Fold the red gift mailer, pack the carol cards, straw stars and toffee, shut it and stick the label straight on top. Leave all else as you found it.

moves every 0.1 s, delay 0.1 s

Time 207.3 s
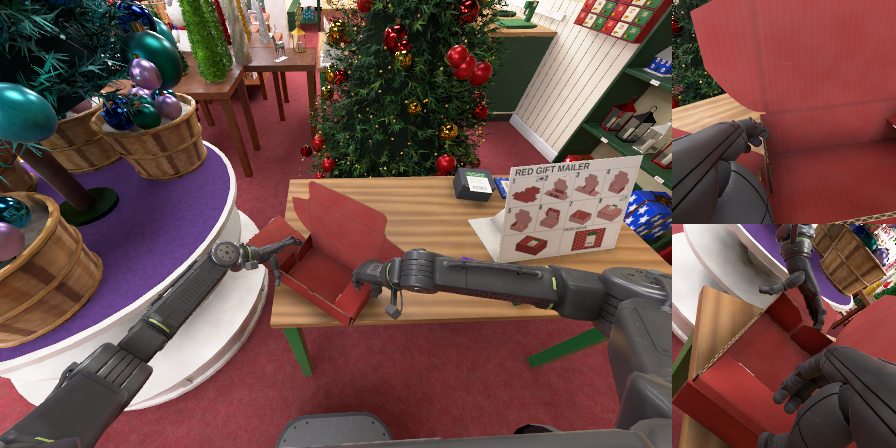C549 R518647322502600503420500560026t513520604i518559605m503559605r490560602l477561592e604583283 L468659348560578483460511409080t513531589i518390589m503389591r489389587l474395571e411612265 E497549

hold
Rt500501500i500498500m500499500r500499500l500498500 Lt498499500
R499501501499499501500t500505500i500495500m500495500r500495500l500495500 Lt498499500
R498502503497499502500i500495500
Rt500504500i500495500m500495500r500495500l500495500 Lt499500500
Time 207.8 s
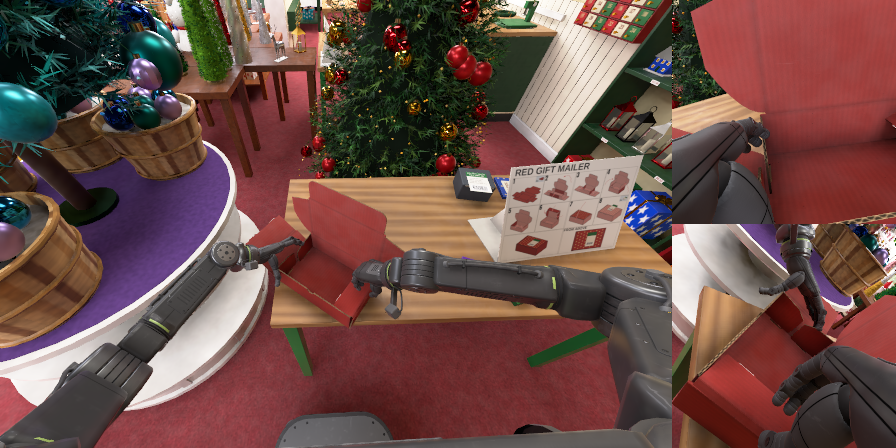C549 R518647322502600502420500560020t513523604i518556605m503556605r490557602l477557592e604583283 L468658348560578483460511409080t512531589i517390589m503389591r489389587l474395571e411612265 E497549

R499502502t500504500i500495500m500495500r500495500l500494500
R499502501t500504500i500495500m500495500r500495500l500494500
R500503500t500504500i500495500m500495500r500495500l500494500 Lt500499500i492514508
R500503500t500504500i500494500m500495500r500495500l500494500
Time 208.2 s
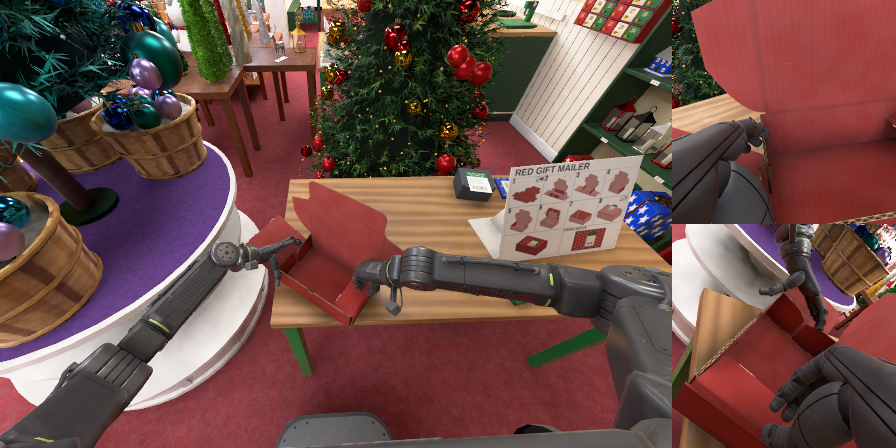C549 R518648323500600500420500560008t513528605i518549606m503549605r490550602l477550592e604583284 L468658348560578483460511409080t512531589i517390590m503389591r489389587l474395571e411612265 E497549

R500503500t500504500i500494500m500495500r500495500l500494499
R500505500t500505500i500494500m500495500r500495500 Lt499500500
R500507500t500505500m500496500r500495500
R500509500t500505500r500497500e498501502
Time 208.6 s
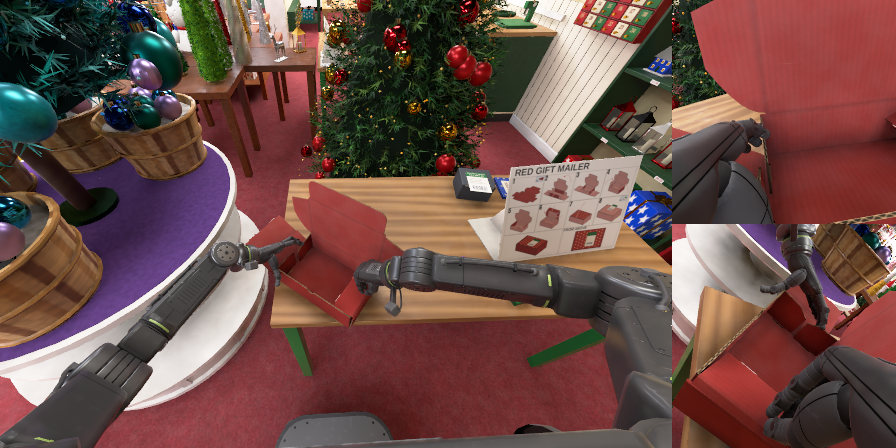C549 R518649323500600500420500560000t513533605i518542606m503543605r490544602l477544591e603584284 L468658348560578483460511409080t513531589i517390590m503389591r489389587l474395571e411612265 E497549

R500510500t501508497i500494498m500498499r500494500l500497500 Li492514507
R500511500t501508497l500496500
R500513501
hold
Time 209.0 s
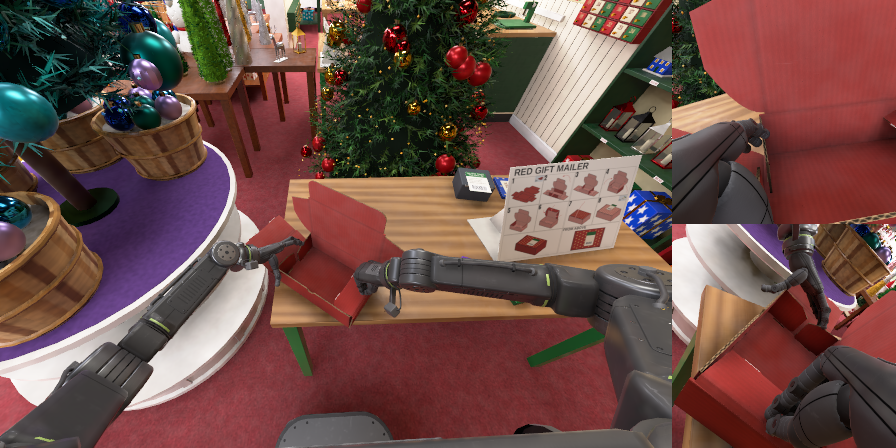C549 R517649323500600500420500560000t512535604i518541605m503542605r490538602l476540591e603583285 L468658348560578483460511409080t512531589i517390590m503389591r489389587l474395571e411612266 E497549

Li493515507
R500511501
R500510501
Li493515507
Ri499497499 Lt500500501
Rt501505498
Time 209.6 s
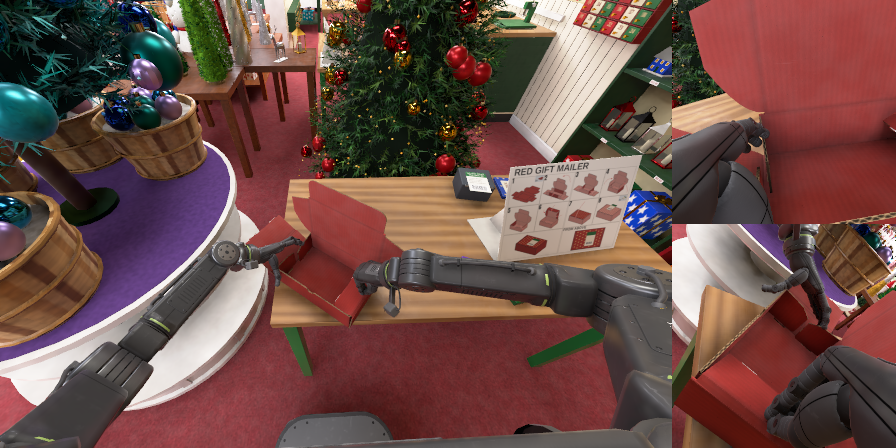C549 R517649323500600500420500560000t512535604i519541605m503542605r490538602l477540591e603583285 L468658348560578483460510409080t512531589i517389589m503389591r489389587l474395571e411612266 E497549

hold
Lt499500500
R501509501
R501503501t501500500i500503501m500505501r499506501l498505502 Li493516508
R501496501t500486502i502517503m500516502r498520502l497517503
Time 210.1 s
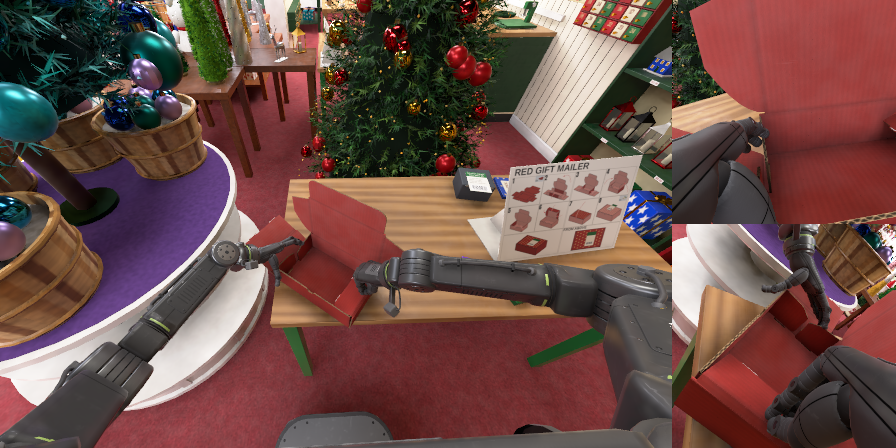C549 R518649323501600500420501560000t512535603i518542606m503543605r489539603l476541592e603583285 L468658348560578483460511409080t511531589i517390589m503389591r489389587l474395571e411612266 E497549

R500492502503500498500t500474501i501528501m500525501r499529502l499528501 Lt500499500
R499490502506500496500t500472500i500525499m501519499r499526499l502526499
R499491501509500494500i499517498m500515499r502515498
R498494502510501493500t501493500i499507498r502507498l502508498 Lt500499500
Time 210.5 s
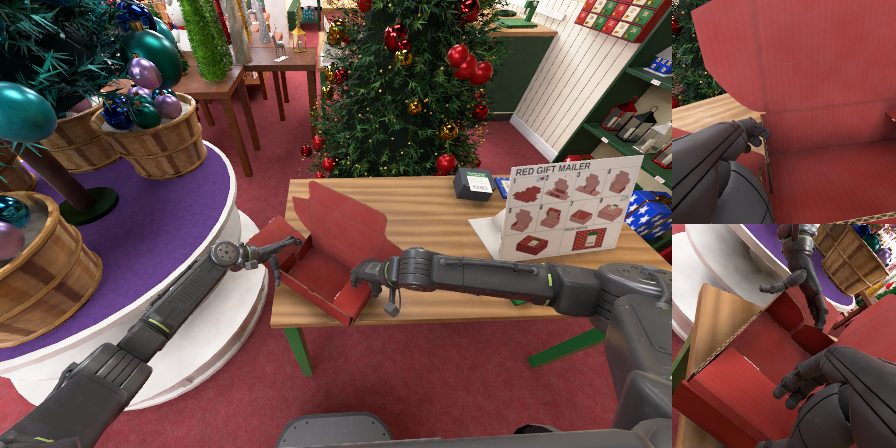C549 R518647323504600505420500560047t512508604i519570606m503567605r488569603l476571593e603583284 L468658348560578483460511409080t513531589i518390590m503389591r489389587l474395571e411612265 E497549

R498496502511501492500i499502499r501503499l501503499
R498498503511501492500
R499500503511500492500t500501500 Lt498499500
R499501503510500492500
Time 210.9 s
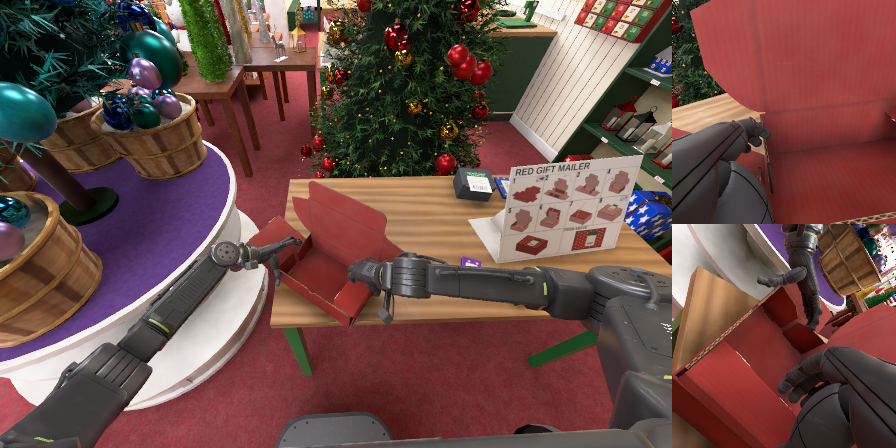C549 R518646325514597518420500561052t513507605i518571605m503571605r489572602l477574592e601585285 L468658348560578483460511409080t514531588i518390590m503389591r489389587l474395571e411612265 E497549

R500502504508500494500
R500502505 Lt499499501i492515508
R499502505 Lt498499501
Lt499499501
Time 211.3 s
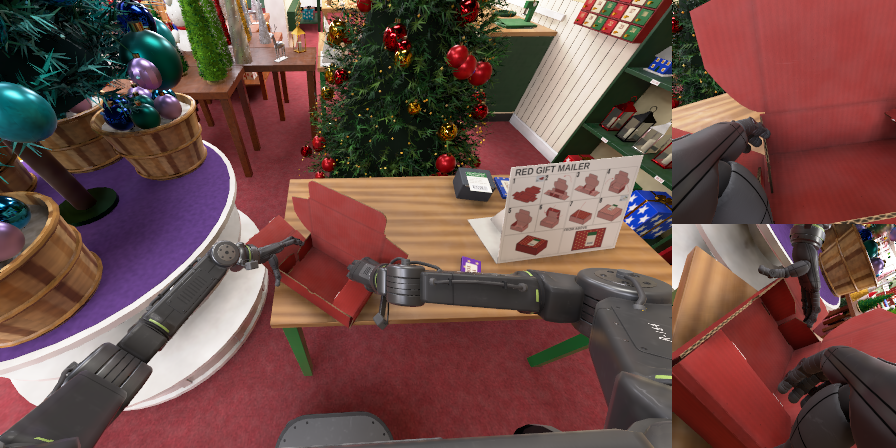C549 R518646326519595525420500561052t513507605i518572605m503571605r489572602l477574592e600587285 L468658348560578483460511409080t514531588i518390590m503389591r489389587l474395571e411612265 E497549

R498503501 Lt498499501i492514508
R498506500 Lt498499501
R497511500 Lt497499501
R497515501 Li492514507
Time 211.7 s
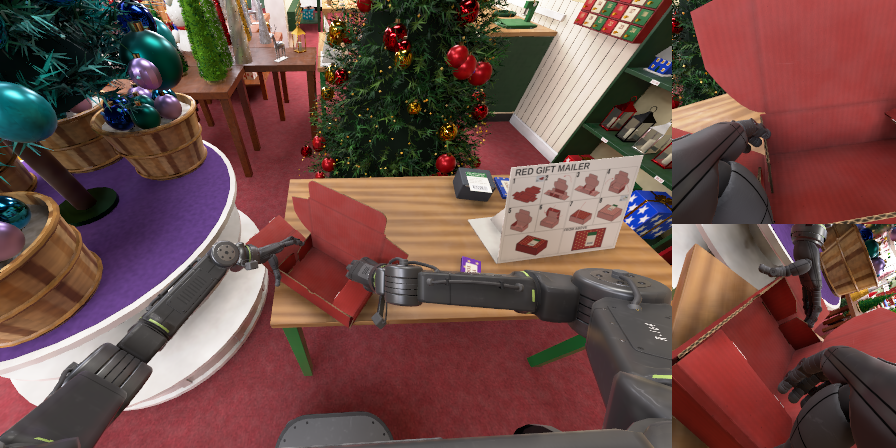C549 R517647327519595525420500561052t513507605i518572605m503571605r489572602l477574592e599587285 L468658348560578483460511409080t513531589i518390591m503389591r489389587l474395571e411612265 E497549

R497518502
R497520502
R498520502 Li492514506
R498521501
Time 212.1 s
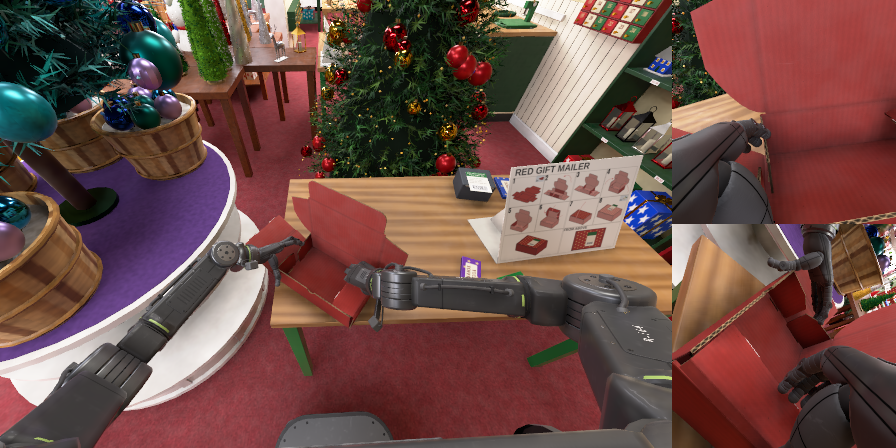C549 R516653327519595525420500561054t512505604i518572605m503571605r489572602l477574592e597590285 L468658348560578483460511409080t512531589i518390591m503389591r489389587l474395571e411612265 E497549

R498519501
R499517500t500502500e495505500 Lt499500500
R500512500t500503500
hold
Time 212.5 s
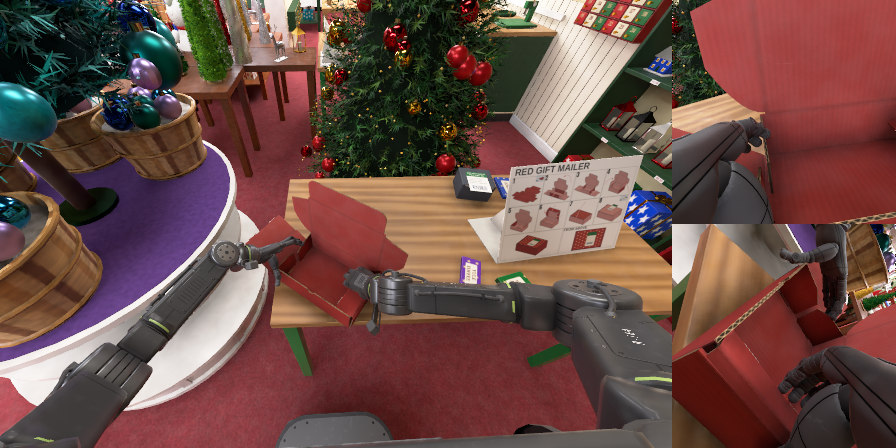C549 R516660327519595525420500560053t512506604i517572605m503571605r489572602l477574592e595593284 L468658348560578483460511409080t512531589i518390590m503389591r489389587l474395571e411612265 E497549

Rt501503500
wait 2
R501505501t500501500m500495500r500495500l500496500
R502507502l500495500 Lt499500499i491513507
R503509502m501500500r500495500l500496500
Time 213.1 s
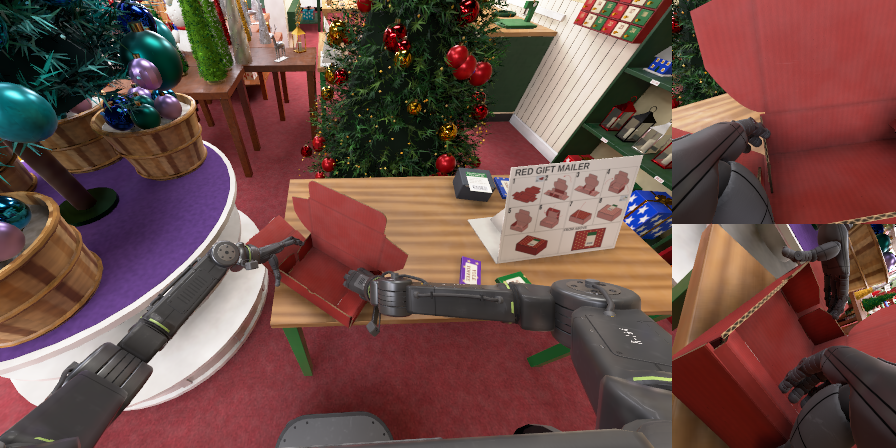C549 R516661328518595525420499560052t512507604i517572605m503571605r489571602l477572592e595593285 L468658348560578483460511409080t512531589i518390590m503389591r489389587l474395571e411612266 E497549

R504510500t501510500i500495500m501498500l500497500
R505511499 Li492514507
R506510498t501508500i500493500l500499500 Lt499500500
R506510497t501507500i500492500m500496500r500499500
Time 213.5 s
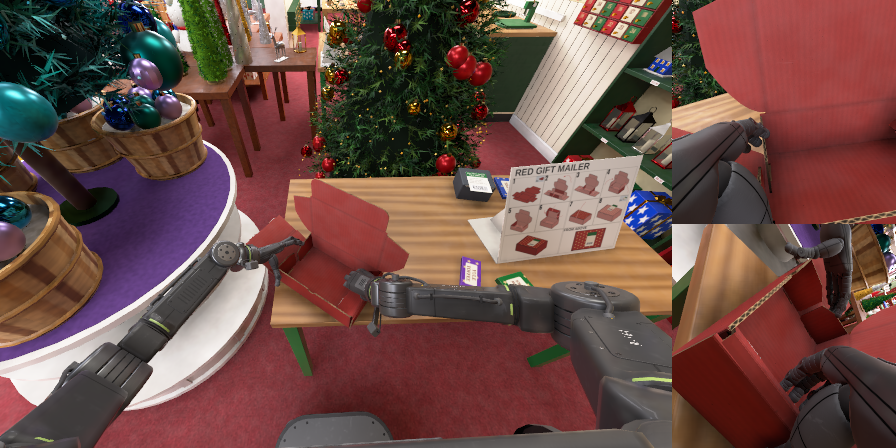C549 R517662328518595526420499560051t512509604i518574605m503571605r489567602l477567592e595594284 L468658348560578483460511409080t513531588i518389590m503389591r489389587l474395571e412612266 E497549

R507509497t501508500i500491500m500495500
R508508496t501508499i500490500m500494500
R509507496t501510499i500491500m501495500 Li492515507
R509506496t501510499i500489500m501494500
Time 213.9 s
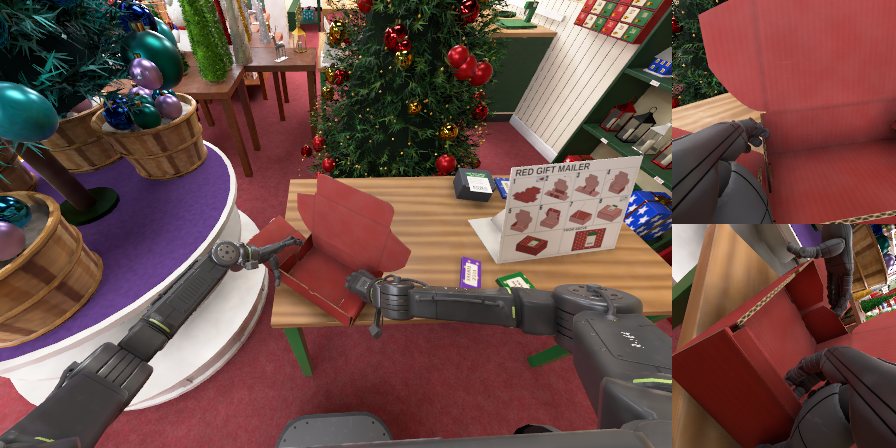C549 R518663327517595526420498560048t512513604i518575605m503573604r489568602l477567592e597594283 L468658348560578483460511409080t513531588i518389589m503389591r489389587l474395571e412612266 E497549

R509504496t501509499i499487500m501492500 Lt498500501
R509503495t501509499i499485500m500490500
R507502496t502511498
R506501497t502513498r501496500
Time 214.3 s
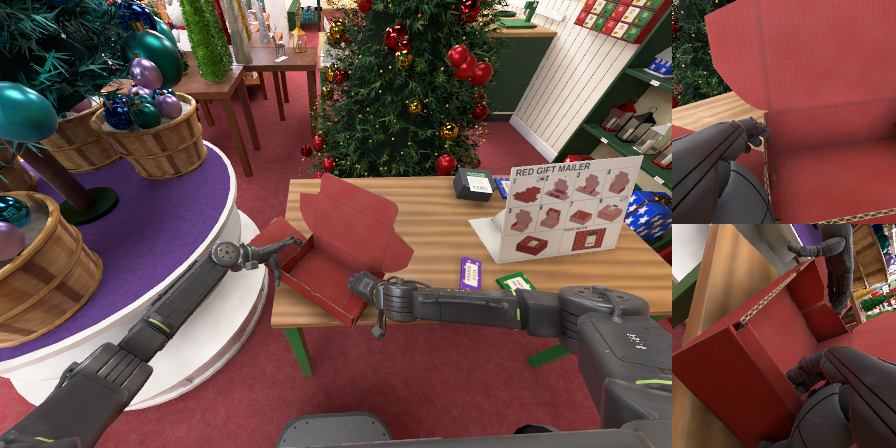C549 R519663326518595526420499560047t512513604i518574605m503572604r489568602l477567592e598594282 L468659348560578483460511409080t511531589i519391590m503389591r489389587l474395571e412612265 E497549

R505500498t502514498i499486499m501492500 Lt501500500i491513506
Rt502515498i499485499m501491500 Li490512506
R503499498t502518497r500496499 Li498501501
Rt501520496i500485499 Li506490496
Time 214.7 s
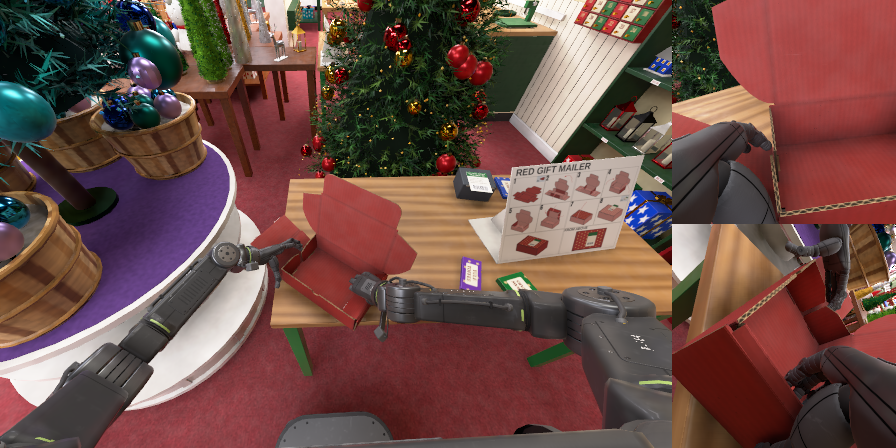C549 R520663325518595525420499560047t513512604i518573605m503571605r490566602l477567592e599593281 L468660347560578481460509409080t512531589i510402596m503389591r489389587l474395571e412612265 E497549

Li507489494
R500499499t501523495i500484498 Li505492496
Li503496498
Rt501525494i499483498m501492498
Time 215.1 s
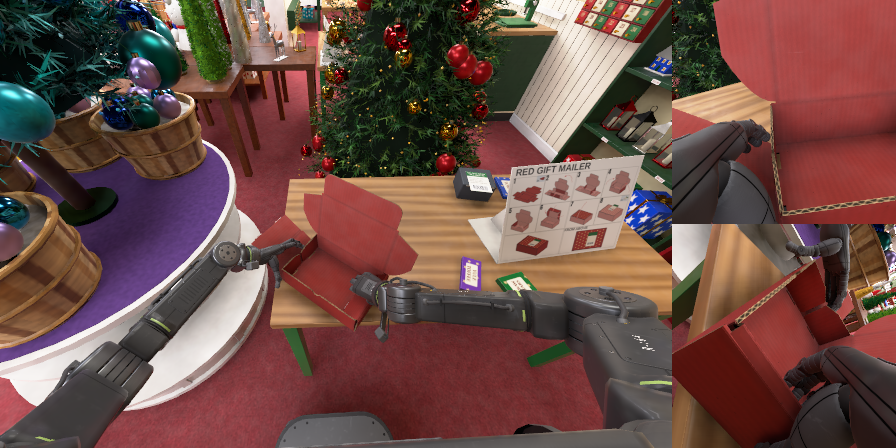C549 R520663325518595525420500560047t513512604i518573605m503570605r489565602l477567592e598593280 L468660346559578480460507409080t512531589i517390590m503389591r489389587l474395571e412611265 E497549

hold
Rt501527493i499482498m500491498
Rt501528493r500497500
Rt501529492i499481498
Rt501531491m501490498
R500500498i500480497
Rt502532490i500479497m501489498
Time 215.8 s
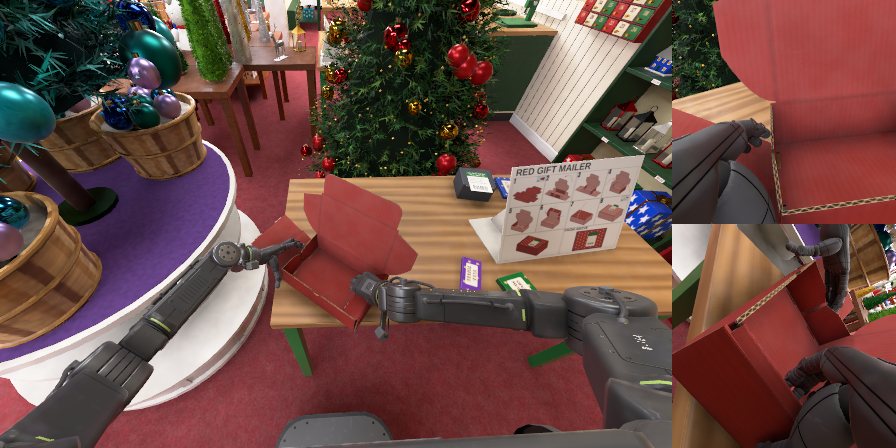C549 R520662325519595525420500560046t513513604i517573605m503571605r489565602l477567592e598593281 L468660346559578480460507409080t512531589i518390590m503389591r489389587l474395571e412611265 E497549

Rt502533489i500478497
hold
Rt502534489i499477497m500488498
Rt502535488
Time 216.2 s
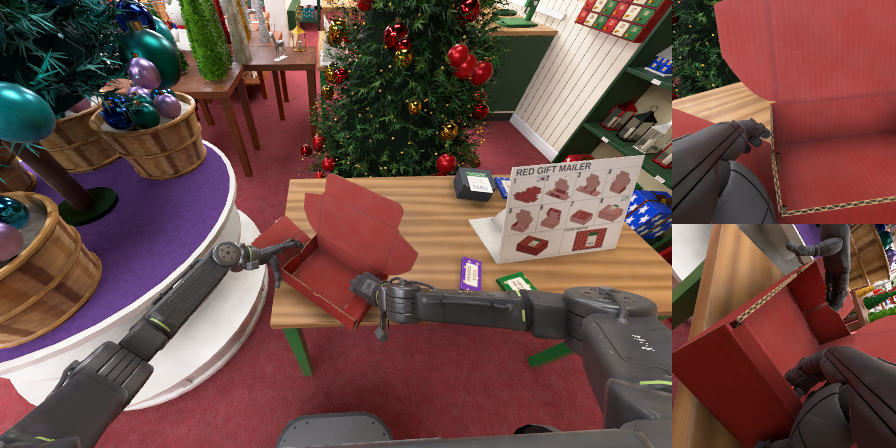C549 R520663325519595525420500561045t513514604i518572605m504570605r489565602l477567592e598593280 L468660346559578480460507409080t512531589i518390590m503389591r489389587l474395571e412611265 E497549

Rt502536487i499476496m500487497 L500496499
Rt502537486i499475496 L500488499
L503482499500501500500
Rt503538485i499474495m500486497 L510485498500502500500
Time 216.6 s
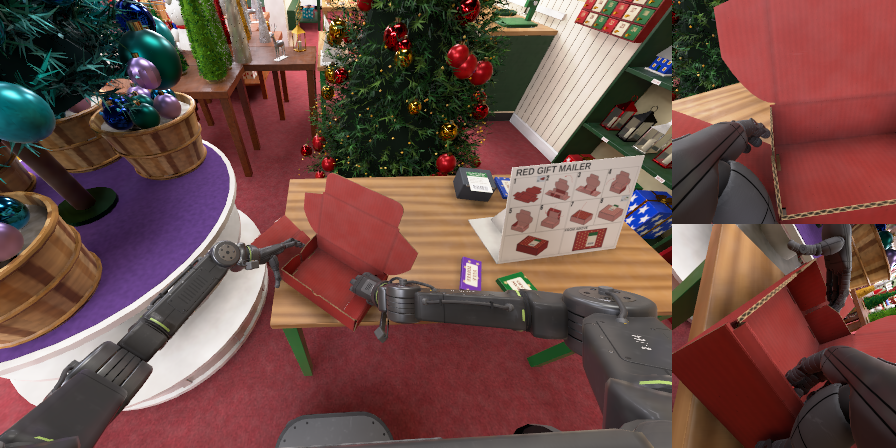C549 R520663324519595524420500561044t512515604i518572605m503570605r489565602l477567592e598593280 L468658346559578480460507409080t512531589i518390590m503389591r489389587l474395571e410611265 E497549

R500499499500500500500t505541481i499469492m500482496r501494499l500499500 L513494497500503500500
Rt503519492i499476492m500487498l500493500 L511505498
Rt502511497i499479494m500489499r500497500l500489500 L506511498
Rt502512496i500481494r500498500 L502513499
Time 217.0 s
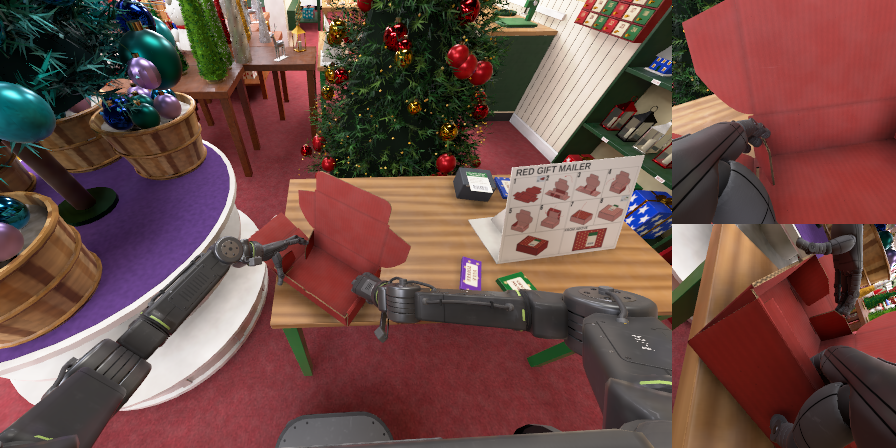C549 R520663325519595524420500561011t512534600i517557604m503557604r490559601l477563592e598593281 L471657346558578479457507410080t512531589i518389590m503389591r489389587l474395571e412611266 E497549

Rt503518492i500482494m501491498r500498500l500493500 L501511499
Rt503521491r500498500l500495500 Li498501500
Lt497499500
L501505499i496502500
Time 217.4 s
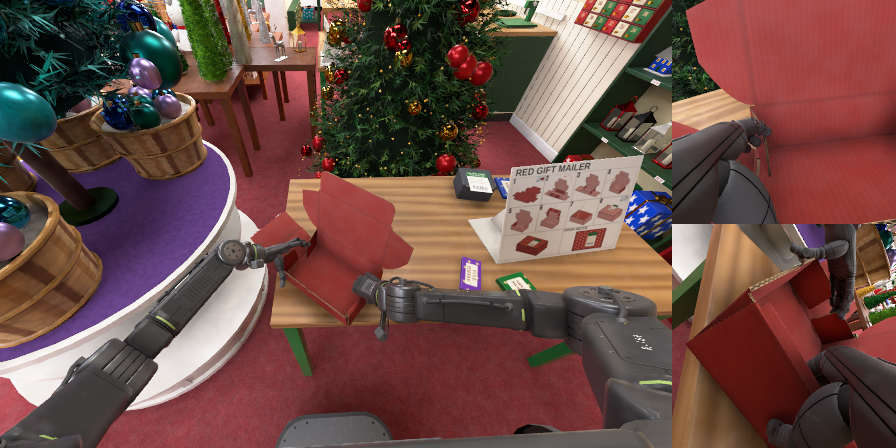C549 R520663325519595524421500561011t512532602i516555604m504555605r490557601l477553592e598593281 L472659347558578479457508410080t515532589i521389589m503389590r489389587l474395571e413612267 E497549

Ri501481494m500490497r500498500l500498500
Li495502501
L501499499t495499500i495503502
Rt502524489i498481493m500490496r500498500 L501486499500502499500t494499500i494503502m502502501
